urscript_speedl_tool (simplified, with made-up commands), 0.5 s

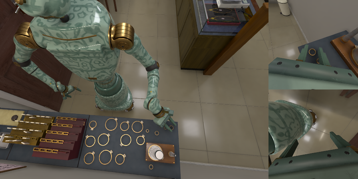R -633 1104 448, 24 97 8, -87 25 -43, 110. L 199 772 86, 62 59 -52, -65 0 -76, 34. Base. Camera 1650, -3 92 40, 100 4 0

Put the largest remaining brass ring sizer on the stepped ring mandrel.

right: speedl(in_tool([0.000, 0.000, 0.000, 0.00, 0.00, 0.00]), a=5)
right: rq_move(0)
left: speedl(in_tool([-0.019, 0.000, 0.013, 0.00, 0.00, 0.00]), a=5)
left: rq_move(175)
set_base([0.000, 0.000, 0.000])
